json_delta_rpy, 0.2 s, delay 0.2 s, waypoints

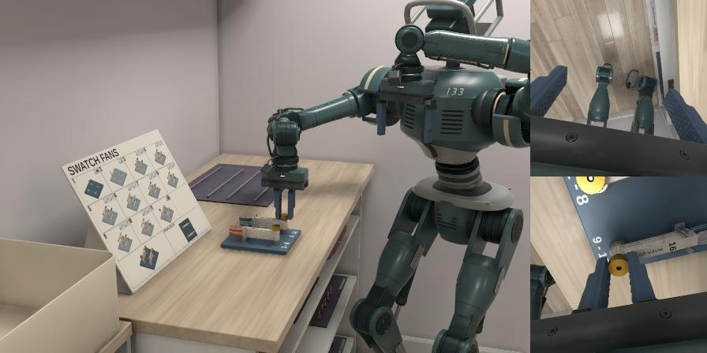R 535 -168 866, 0 0 -100, 43 -90 0, 21. L 459 122 1106, 0 0 -100, 0 -100 0, 110. Base. Camera 1706 894 1399, -69 -67 -26, -70 72 0

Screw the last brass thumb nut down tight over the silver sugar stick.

{"right": {"position": {"x": 0.0, "y": 0.8, "z": -0.6}, "rotation": {"roll": -0.1, "pitch": 0.0, "yaw": -52.3}, "grip": 0.16}, "left": {"position": {"x": 0.1, "y": 0.1, "z": 0.1}}, "base": {"forward": 0.0, "left": -0.4, "turn_left": 0.0}}
